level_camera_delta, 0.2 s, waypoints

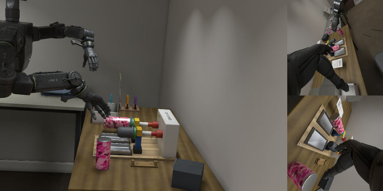R -152 431 1451, 55 74 -38, 41 16 90, 79, tips 12 -7 104, 18 85 106, 3 85 105, -10 85 102, -23 85 88. L -285 294 1904, -4 100 -1, -50 -1 87, 81, tips 12 21 98, 18 -99 98, 3 -100 100, -11 -100 96, -23 -96 80. Base. Camera 624, 2 22 98, 100 -9 0

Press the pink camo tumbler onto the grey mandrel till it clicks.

R503491487514517508500t500500500i500500500m500500500r500500500l500500500 L500500500t500500500i500500500m500500500r500500500l499499500 B500500500
